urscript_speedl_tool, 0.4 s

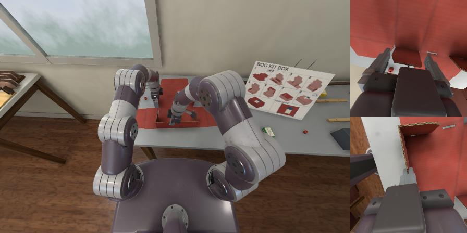R -18 645 372, -23 97 -1, -3 0 100, 2. L -126 668 569, 0 100 6, 2 6 -100, 94. Base. Head 0 57. Camera 714, 0 84 54, 100 0 0

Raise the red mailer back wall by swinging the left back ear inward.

speedl(in_tool([0.000, 0.000, 0.000, 0.00, 0.00, 0.00]), a=5) # right
rq_move(255) # right
speedl(in_tool([-0.001, -0.004, 0.002, 0.00, 0.00, 0.00]), a=5) # left
rq_move(0) # left
set_base([0.000, 0.000, 0.000])
set_head([0.00, 0.00])
